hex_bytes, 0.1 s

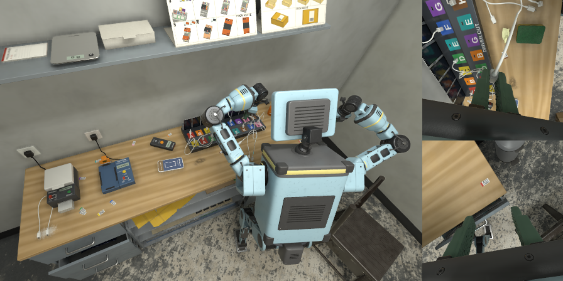R 815 930 921, -3 97 26, 100 1 6, 55. L 270 914 919, -18 98 6, -4 5 -100, 10. Base. Camera 2036, 5 78 62, 100 -6 0

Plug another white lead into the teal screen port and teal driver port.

8008008008008008008107CB7E37337FE8707E2FFF800800800
